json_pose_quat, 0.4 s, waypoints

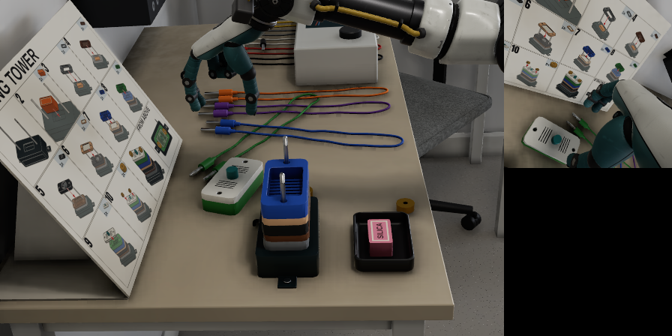R 646 -437 1004, 0 1 -100, 90 -43 -1, 69, tips 15 5 125, 23 89 126, 6 89 125, -10 40 66, -21 39 60. Base. Camera 599 524 1441, 1 -87 -50, -100 3 -8
{"arm": {"position": [0.646, -0.437, 1.004], "rotation": [0.005, -0.847, -0.532, 0.000], "gripper": 0.069, "thumb": [0.015, 0.005, 0.125], "index": [0.023, 0.089, 0.126], "middle": [0.006, 0.089, 0.125], "ring": [-0.010, 0.040, 0.066], "little": [-0.021, 0.039, 0.060]}, "base": [0.000, 0.000, 0.000]}

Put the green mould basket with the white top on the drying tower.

{"arm": {"position": [0.646, -0.438, 0.866], "rotation": [0.002, -0.844, -0.536, 0.000], "middle": [0.006, 0.090, 0.125]}}
